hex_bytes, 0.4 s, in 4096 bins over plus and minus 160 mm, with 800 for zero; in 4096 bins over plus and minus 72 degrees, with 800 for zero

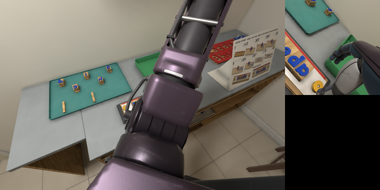R 100 467 412, -1 100 1, -61 -2 80, 60, tips 12 3 104, 20 75 105, 6 76 105, -8 34 56, -18 33 50. Base. Head -74 53. Camera 591, 0 80 60, 100 0 0

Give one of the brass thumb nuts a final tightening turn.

9458565C2800800800414800800800800800800800800800800800800800800800800800800800800
